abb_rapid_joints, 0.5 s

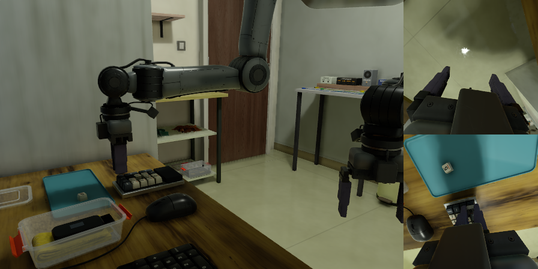R joints 0 2 51 92 7 -93 -9, 282 -569 55, 0 -1 -100, -76 -65 0, 17. L joints -1 1 -44 90 8 -88 36, 321 -10 19, 0 0 -100, 0 -100 0, 94. Torso joints 516. Base. Camera 910 -208 308, -94 -23 -24, -23 97 -1
T_ROB_R: MoveAbsJ [0.5,1.6,51.2,92.3,6.9,-93.4,-9.0], vmax, fine, tool0;
T_ROB_R: g_MoveTo 16.7;
T_ROB_L: MoveAbsJ [-1.4,1.0,-43.8,90.2,7.8,-88.5,36.0], vmax, fine, tool0;
T_ROB_L: g_MoveTo 94.0;
Set_torso [516.3];
Set_base [0.0,0.0,0.0];

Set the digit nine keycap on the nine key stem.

T_ROB_R: MoveAbsJ [-1.4,-1.1,49.3,94.9,5.9,-93.1,-9.8], vmax, fine, tool0;
T_ROB_R: g_MoveTo 11.7;
T_ROB_L: MoveAbsJ [-1.4,1.1,-43.8,90.2,7.8,-88.4,36.0], vmax, fine, tool0;
Set_base [0.1,-0.1,0.0];
